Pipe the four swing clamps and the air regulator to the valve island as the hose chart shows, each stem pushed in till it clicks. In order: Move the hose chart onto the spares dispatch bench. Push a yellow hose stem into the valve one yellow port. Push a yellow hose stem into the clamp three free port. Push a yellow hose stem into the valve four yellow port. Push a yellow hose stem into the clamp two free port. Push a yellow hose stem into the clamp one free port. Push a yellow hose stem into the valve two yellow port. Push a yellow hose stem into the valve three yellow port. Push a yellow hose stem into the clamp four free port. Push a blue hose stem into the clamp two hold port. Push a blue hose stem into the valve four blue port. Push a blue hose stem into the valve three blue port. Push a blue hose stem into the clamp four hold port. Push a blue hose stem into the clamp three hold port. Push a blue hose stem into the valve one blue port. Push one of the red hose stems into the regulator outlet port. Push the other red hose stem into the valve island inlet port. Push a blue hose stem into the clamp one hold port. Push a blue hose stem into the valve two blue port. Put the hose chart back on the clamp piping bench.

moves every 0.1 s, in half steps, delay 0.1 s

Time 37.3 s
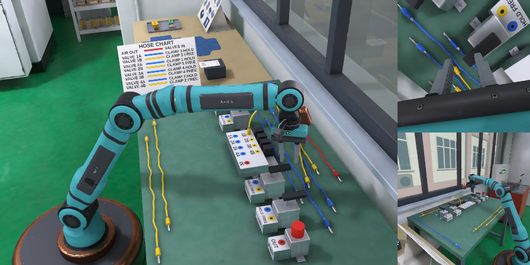C534 R564713523501598482406507532036

R579580555462464515500
R556586539471472511500
R537582525478480507500
R518564512488488504500
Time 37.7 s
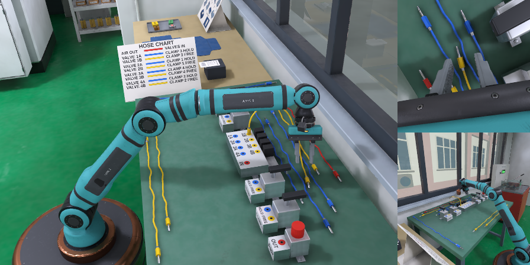C534 R579726533497591460401501510036

R508546506
R502522502
R498508500
hold
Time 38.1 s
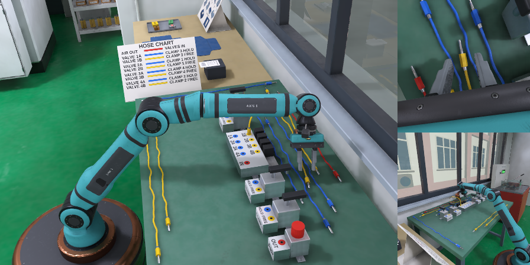C534 R582735535498589454400500505036

hold
hold
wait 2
R496496496
hold
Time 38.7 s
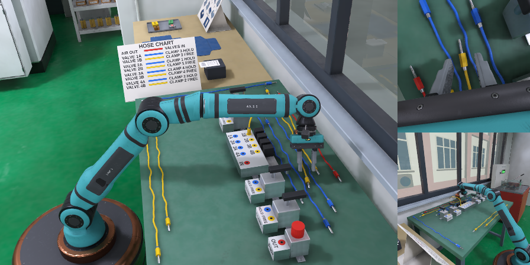C534 R582736535498589455400500505036

R496496496
hold
hold
R500502498500500500487
R502510498
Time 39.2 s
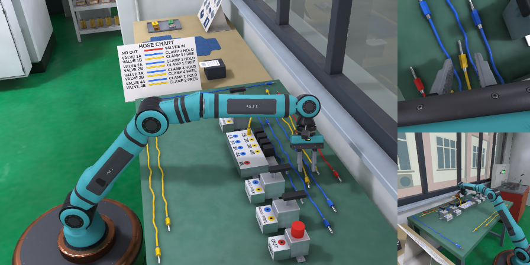C534 R581736534498589455400500505036

R506524499500502500500
R508534499
R508542499
R506542499
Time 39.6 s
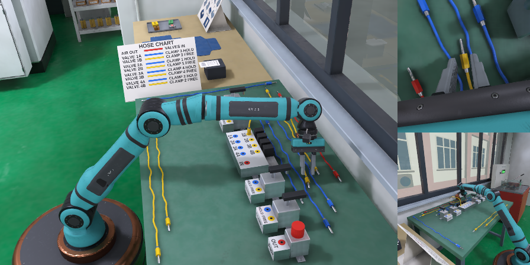C534 R583740534497589455400500506023

R502536500
R500526500
R498514500
hold
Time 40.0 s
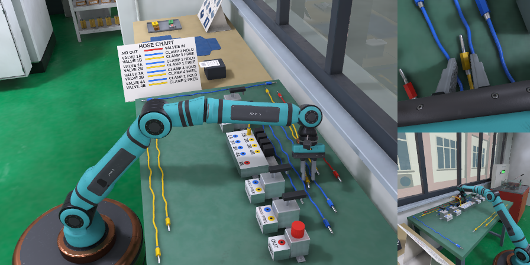C534 R584746534497589454400500506023

R498504500500502500477
hold
hold
hold
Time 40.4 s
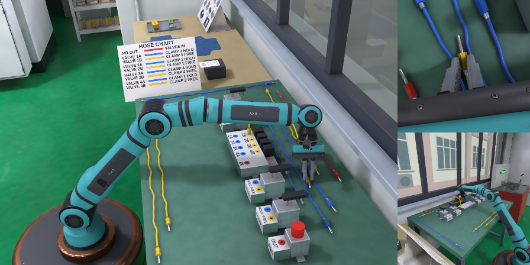C534 R584746534497589454400500507012

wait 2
R498492498
R496476498502500498500
R493446493508504495500
R485414489517510489500
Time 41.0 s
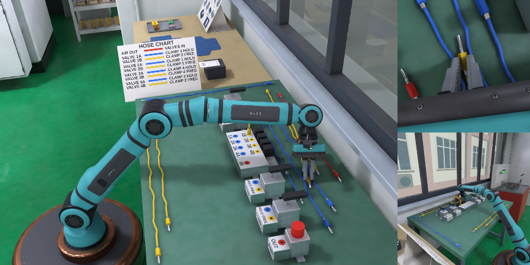C534 R584745534497589455400500507012

R477392482529520482500
R469386477539528476500
R458390470548534468500
R450400467554536462500
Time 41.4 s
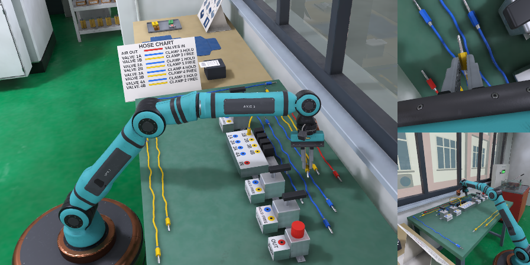C534 R580728531503596471402509519012

R440414464557538459500
R435424462557540457500
R429438462557540456500
R422448463557542457500
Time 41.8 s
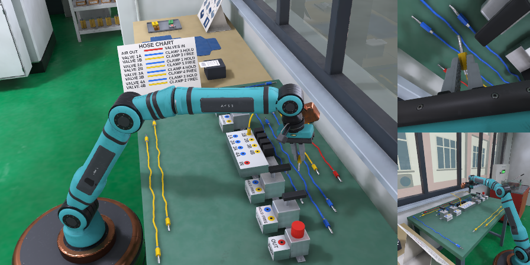C534 R571714526522598500413520545012

R415458464554542455500
R412468466554544455500
R410478470553544456500
R410490473552546457500
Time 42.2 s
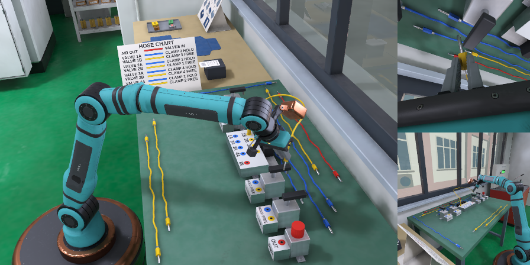C534 R557708520549585521433521572012

R414504478548546456500
R418520482545548458500
R429540486539548462500
R439558487536546467500
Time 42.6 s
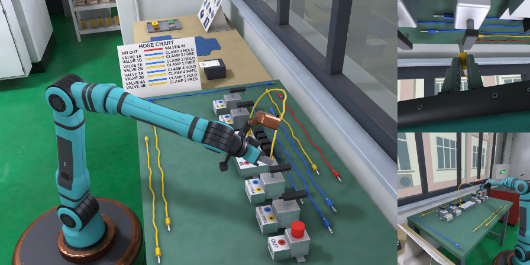C534 R543709516574562525460511591012

R455572490527538473500
R468574493519528481500
R482560496510518490500
R492542499
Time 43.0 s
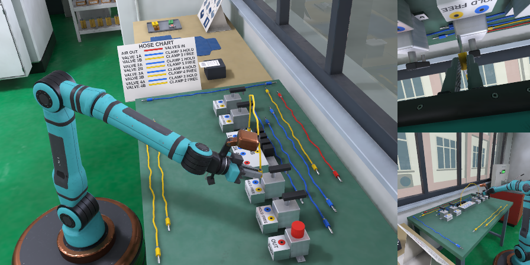C534 R536721514587546517481501598012

R496522500502504498500
hold
hold
hold
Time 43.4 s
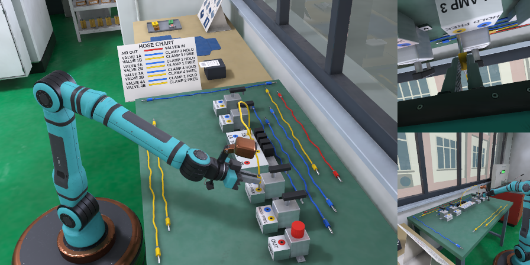C534 R535725514588544515484499599012

hold
hold
hold
R500498504
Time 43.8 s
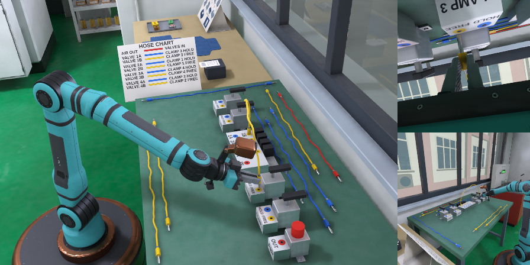C534 R535725514588544515484499599012

hold
hold
R498496502
hold
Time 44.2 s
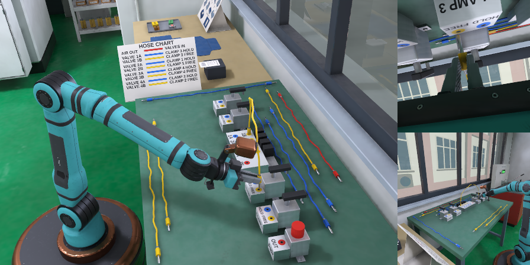C534 R535725515588544515484499599012

hold
R496492502
R496490502498500500500
R496488502
R498494502
R498502502
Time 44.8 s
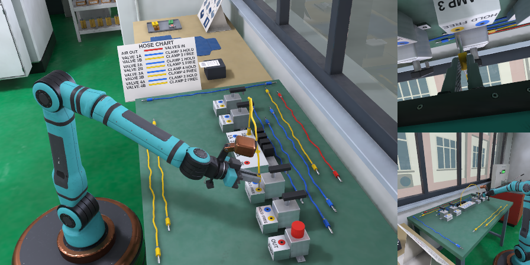C534 R535724515588545515484500599012

R498510500
R498518500
R498522500
hold
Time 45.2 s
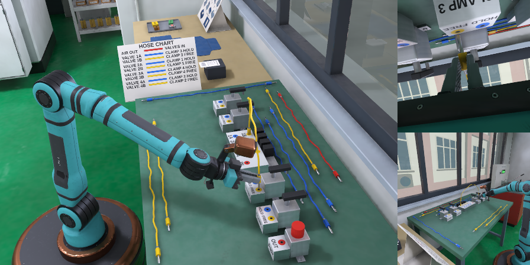C534 R535725515588545514484500599012

R498508502
hold
hold
R498498500
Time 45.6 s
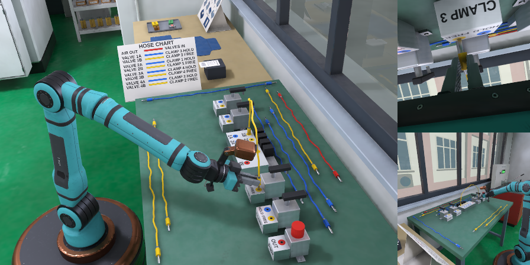C534 R535728515588545514484500599012

hold
R498506500
R498518500
R498532500
R498540500
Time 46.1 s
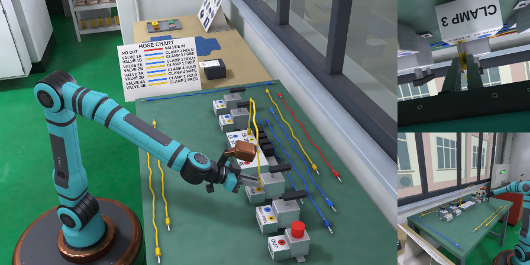C534 R535730515589544514484500599011

R500550502
R500554502
R502554502
R502542502
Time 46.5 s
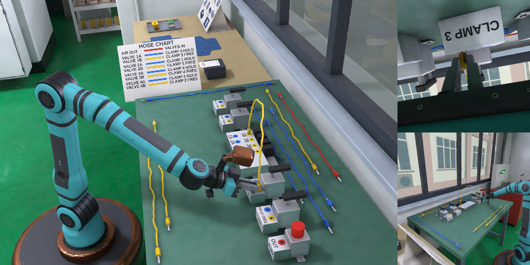C534 R535734515590542515484500599011

R502528502
R502514502
R502502502
R502494502
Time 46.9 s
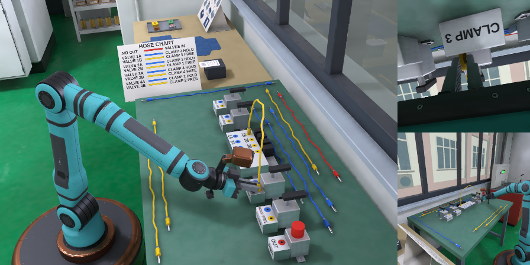C534 R535734515590541515484500599011

R502492502
hold
R502492502
hold
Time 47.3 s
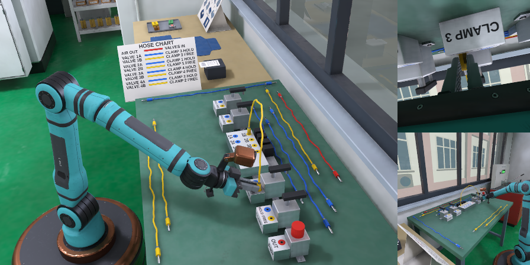C534 R535734515588545515484500599011

hold
hold
R498496502500500500500
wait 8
R498498500500500500512
hold
hold
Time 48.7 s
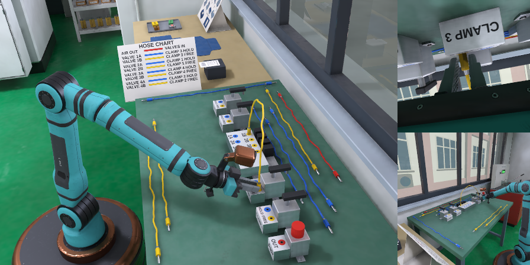C534 R535734515588545515484500599023

hold
R494494501
R486484500
R473470493498496500500
R460454480494490505500
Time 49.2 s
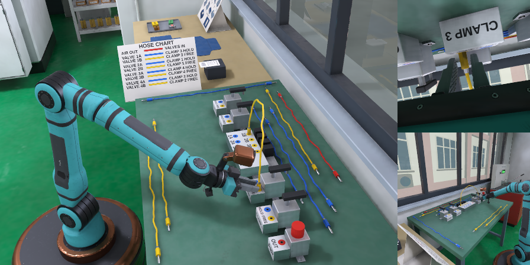C534 R533732514588545515483500599023

R460438468487480509500
R470424455479468516500
R495418448473458522500
R524420448466450526500
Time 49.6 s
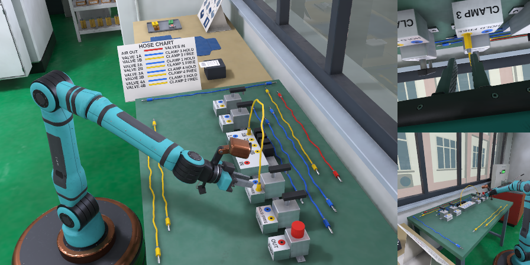C534 R528722509583551522471507595023

R553430458462448529500
R575442473457448532500
R593454493455448532503
R604466513454450532500
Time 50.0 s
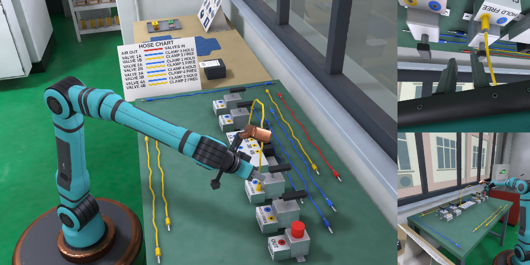C534 R537711502564571530442519579025

R609476532454452530500
R609484552450454530500
R606490569449454528504
R599496585449456528500
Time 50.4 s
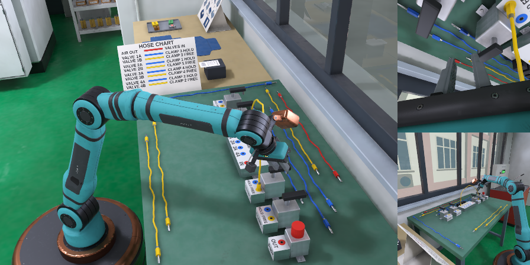C534 R556708508541588523418525552030

R593502595449458526500
R586508602450458525500
R581516606449458523504
R579526607449458523500
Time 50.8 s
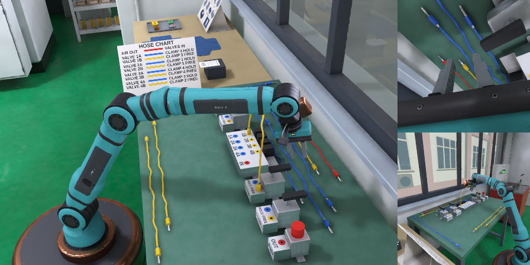C534 R572709523523597503405522522034

R576538605447458521500
R574550600448458519500
R569562591450460517500
R562574579454464515500
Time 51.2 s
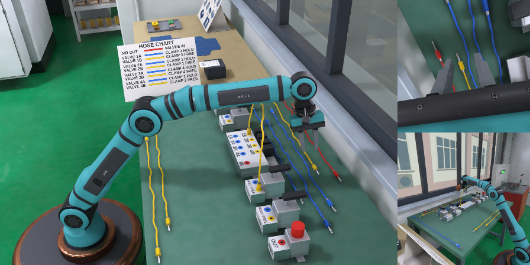C534 R585716541513596477401512492034

R550582563461468512500
R537582546471476508500
R523572530482484504500
R511552515
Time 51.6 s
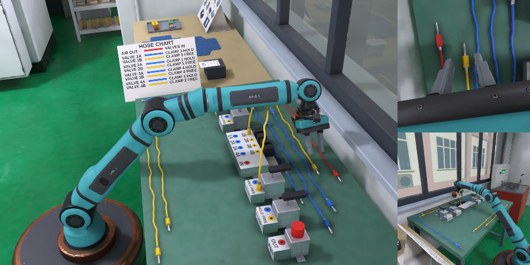C534 R594730551512590458404501474034

R502532505
R500514500
hold
R498500499500500500500
